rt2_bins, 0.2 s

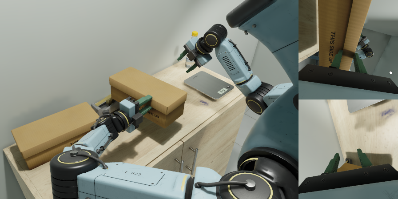R 576 -300 218, 58 2 -82, -81 -3 -58, 55. L 509 -19 192, 9 -100 -4, 1 -3 100, 35. Camera -23 504 782, 56 -56 -61, -69 -72 2

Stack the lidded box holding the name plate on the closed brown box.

0 128 128 128 128 128 128 127 134 145 144 128 127 154 197
